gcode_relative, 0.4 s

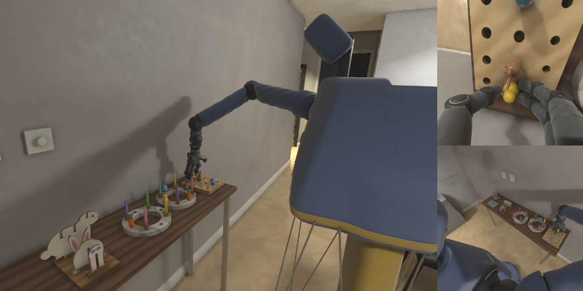R 802 -365 52, 15 -16 -97, 9 98 -15, 32, tips 0 -28 177, 15 26 177, -15 27 178. Base. Camera 139 944 659, 34 -90 -26, -93 -36 3

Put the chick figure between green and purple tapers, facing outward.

G91 G1 X-2.0 Y-1.0 Z-0.4 A0.0 B0.0 C0.0 S33.4
M100 (index) 0.0 1.2 0.0
